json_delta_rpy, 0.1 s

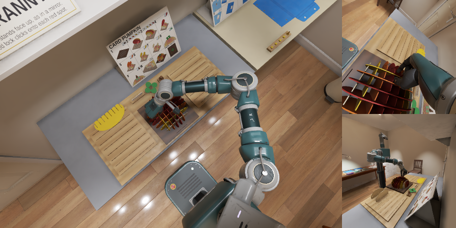R 520 -95 131, -1 -15 -99, 8 98 -15, 6, tips 15 32 124, 15 61 125, 6 44 74, -10 41 66, -21 39 59. Base. Camera 272 34 1082, 20 -19 -96, -65 -76 1

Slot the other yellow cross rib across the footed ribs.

{"arm": {"position": {"x": -0.1, "y": 0.4, "z": 12.2}}}
